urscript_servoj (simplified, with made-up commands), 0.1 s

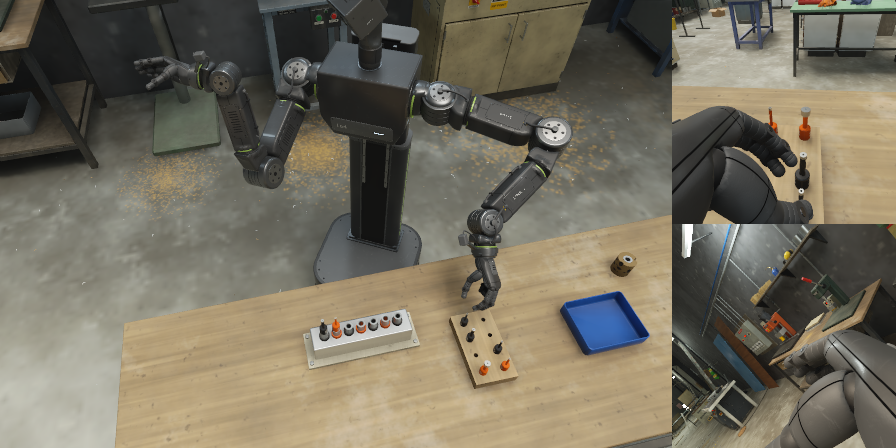R joints 59 1 19 131 -64 -78 74, 388 -486 519, 75 -66 1, -66 -75 5, 81, tips 13 -10 103, 18 89 104, 3 90 105, -11 90 102, -24 88 86. L joints 74 87 -92 115 30 -47 126, 527 421 125, 52 -34 -79, -55 -84 0, 29, tips 13 -19 104, 20 -59 105, 5 -60 106, -8 -34 55, -18 -33 50. Torso joints 734. Base. Camera 1183 329 1209, -57 -23 -79, -33 94 -4
right: servoj([1.0288, 0.0239, 0.3252, 2.2891, -1.1195, -1.3582, 1.2892])
right: rq_move(0)
right: set_thumb([0.013, -0.010, 0.103])
right: set_index([0.018, 0.089, 0.104])
right: set_middle([0.003, 0.090, 0.105])
right: set_ring([-0.011, 0.090, 0.102])
right: set_little([-0.024, 0.088, 0.086])
left: servoj([1.2866, 1.5138, -1.5978, 2.0016, 0.5308, -0.8152, 2.2031])
left: rq_move(165)
left: set_thumb([0.013, -0.019, 0.104])
left: set_index([0.020, -0.059, 0.105])
left: set_middle([0.005, -0.060, 0.106])
left: set_ring([-0.008, -0.034, 0.055])
left: set_little([-0.018, -0.033, 0.050])
set_torso([0.734])
set_base([0.000, 0.000, 0.0000])

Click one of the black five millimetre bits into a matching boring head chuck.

right: servoj([1.0281, 0.0236, 0.3253, 2.2875, -1.1201, -1.3577, 1.2906])
left: servoj([1.2627, 1.5624, -1.6060, 1.9926, 0.5145, -0.7690, 2.2134])
left: rq_move(163)
left: set_thumb([0.012, -0.018, 0.104])
set_base([0.000, 0.000, -0.0001])
